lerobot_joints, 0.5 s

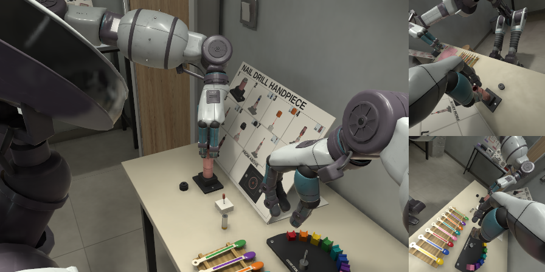R joints 139 55 -86 126 116 -62 -21, 543 -64 196, 1 -1 -100, 0 100 -1, 17, tips 21 39 153, 34 77 155, 9 77 154. L joints -18 120 50 106 143 -77 -93, 609 286 118, 0 -1 -100, 53 85 -1, 14, tips 22 -40 153, 33 -75 154, 8 -75 153. Torso joints 279. Camera 155 -376 628, 48 72 -51, 84 -55 1
{"right_j1.pos": 139.0, "right_j2.pos": 55.0, "right_j3.pos": -86.2, "right_j4.pos": 125.8, "right_j5.pos": 116.2, "right_j6.pos": -62.4, "right_j7.pos": -20.6, "right_grip.pos": 14, "right_thumb_x.pos": 21.3, "right_thumb_y.pos": 39.4, "right_thumb_z.pos": 153.3, "right_index_x.pos": 33.9, "right_index_y.pos": 76.8, "right_index_z.pos": 154.5, "right_middle_x.pos": 8.6, "right_middle_y.pos": 77.2, "right_middle_z.pos": 154.4, "left_j1.pos": -17.9, "left_j2.pos": 119.9, "left_j3.pos": 49.9, "left_j4.pos": 105.6, "left_j5.pos": 143.0, "left_j6.pos": -77.1, "left_j7.pos": -93.0, "left_grip.pos": 12, "left_thumb_x.pos": 21.5, "left_thumb_y.pos": -40.3, "left_thumb_z.pos": 152.5, "left_index_x.pos": 33.1, "left_index_y.pos": -74.8, "left_index_z.pos": 154.0, "left_middle_x.pos": 8.1, "left_middle_y.pos": -74.8, "left_middle_z.pos": 153.4, "t1.pos": 279.1}

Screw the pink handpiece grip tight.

{"right_j1.pos": 138.9, "right_j2.pos": 55.1, "right_j3.pos": -86.2, "right_j4.pos": 125.9, "right_j5.pos": 116.2, "right_j6.pos": -62.3, "right_j7.pos": -20.6, "right_grip.pos": 15, "right_thumb_x.pos": 21.4, "right_thumb_y.pos": 39.2, "right_thumb_z.pos": 153.3, "right_index_x.pos": 33.9, "right_index_y.pos": 77.6, "right_index_z.pos": 154.6, "right_middle_x.pos": 8.6, "right_middle_y.pos": 77.6, "right_middle_z.pos": 154.4, "left_j1.pos": -23.3, "left_j2.pos": 133.0, "left_j3.pos": 55.0, "left_j4.pos": 103.4, "left_j5.pos": 131.5, "left_j6.pos": -104.0, "left_j7.pos": -140.0, "left_grip.pos": 0, "left_thumb_x.pos": 22.4, "left_thumb_y.pos": -63.7, "left_thumb_z.pos": 144.4, "left_index_x.pos": 31.7, "left_index_y.pos": -63.6, "left_index_z.pos": 150.0, "left_middle_x.pos": 7.9, "left_middle_y.pos": -65.7, "left_middle_z.pos": 149.6, "t1.pos": 279.7}
